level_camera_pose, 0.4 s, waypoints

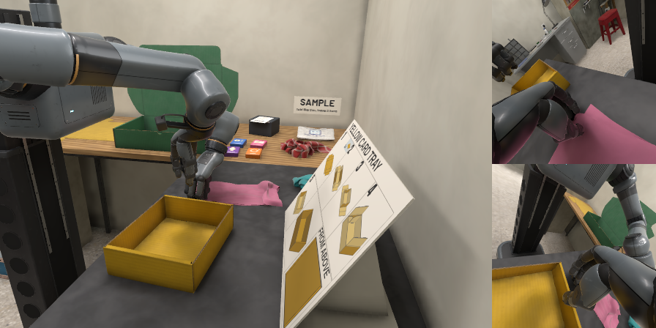R -137 297 708, 0 100 0, -47 0 88, 35, tips 17 21 124, 26 72 125, 6 72 125, -15 73 121. L -128 427 855, 1 100 3, 54 -3 84, 21, tips 17 -28 124, 25 -65 125, 6 -66 124, -14 -65 121. Base. Camera 444, 0 35 93, 100 -1 0
R466574427500600500453500588035t500500500i500500500m500500500r500500500 L468607464501600503554497584021t500500500i500500500m500500500r500500500 B500500500

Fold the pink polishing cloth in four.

R466574427500600500453499588035 L469608465501600503554497584006t500492500i499509500m500508500r501509500
